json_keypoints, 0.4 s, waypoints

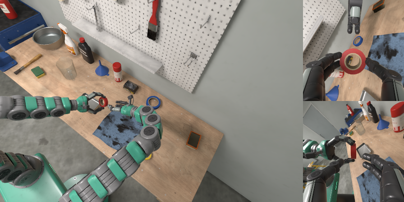R 637 75 277, -24 88 -40, 82 -3 -57, 44, tips 0 -31 145, 12 30 146, -12 30 146. L 605 154 245, 85 -27 -46, -53 -47 -70, 54, tips 0 35 145, 12 -35 146, -12 -37 146. Camera 415 -352 1105, 41 31 -85, 70 -71 8
{"right": {"points": [666.1, -30.9, 325.8, 610.8, 76.1, 295.4, 663.5, 73.9, 259.2], "thumb": [0.0, -31.3, 145.1], "index": [11.5, 29.7, 146.2], "middle": [-11.5, 29.8, 146.5]}, "left": {"points": [503.4, 186.6, 299.4, 585.6, 136.5, 218.8, 624.6, 171.4, 270.7], "thumb": [0.0, 35.2, 145.1], "index": [11.5, -34.7, 146.4], "middle": [-11.5, -36.7, 146.5]}}

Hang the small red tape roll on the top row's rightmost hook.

{"right": {"points": [665.6, -29.0, 325.3, 610.4, 78.0, 295.0, 663.0, 75.8, 258.8], "thumb": [0.0, -31.6, 145.2], "index": [11.5, 29.9, 146.2], "middle": [-11.5, 30.0, 146.5]}, "left": {"points": [505.0, 185.6, 299.7, 592.9, 139.0, 226.4, 623.2, 167.1, 268.7], "thumb": [0.0, 21.5, 142.3], "index": [11.5, -23.8, 144.6], "middle": [-11.5, -25.6, 144.4]}}
